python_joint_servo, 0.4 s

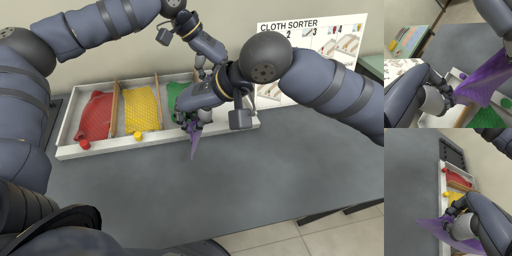R joints 82 14 -71 111 86 -71 -1, 372 114 172, 6 1 -100, -9 100 1, 0, tips 15 44 121, 20 58 125, 5 59 124, -12 53 122, -27 55 110. L joints 93 44 -82 92 112 -68 -41, 547 125 180, 8 1 -100, -8 100 0, 0, tips 13 -33 124, 21 -46 124, 5 -47 125, -13 -47 122, -28 -49 109. Torso joints 594. Base. Head 20 52. Camera 120 26 512, 58 21 -79, 34 -94 0
right.servo_j([1.433, 0.244, -1.247, 1.933, 1.496, -1.236, -0.017])
right.gripper.move(0.000)
right.move_thumb(0.015, 0.044, 0.121)
right.move_index(0.020, 0.058, 0.125)
right.move_middle(0.005, 0.059, 0.124)
right.move_ring(-0.012, 0.053, 0.122)
right.move_little(-0.027, 0.055, 0.110)
left.servo_j([1.621, 0.776, -1.438, 1.609, 1.957, -1.187, -0.713])
left.gripper.move(0.000)
left.move_thumb(0.013, -0.033, 0.124)
left.move_index(0.021, -0.046, 0.124)
left.move_middle(0.005, -0.047, 0.125)
left.move_ring(-0.013, -0.047, 0.122)
left.move_little(-0.028, -0.049, 0.109)
torso.move(0.594)
base.move(0.000, 0.000, 0.000)
head.move(0.348, 0.908)

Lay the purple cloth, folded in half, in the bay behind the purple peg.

right.servo_j([1.434, 0.171, -1.220, 1.698, 1.598, -1.263, -0.338])
right.move_thumb(0.016, 0.054, 0.117)
right.move_index(0.020, 0.048, 0.122)
right.move_middle(0.004, 0.055, 0.122)
right.move_ring(-0.012, 0.054, 0.122)
left.servo_j([1.626, 0.801, -1.429, 1.506, 1.902, -1.175, -0.705])
left.move_thumb(0.017, -0.049, 0.119)
left.move_index(0.020, -0.036, 0.120)
left.move_middle(0.005, -0.041, 0.122)
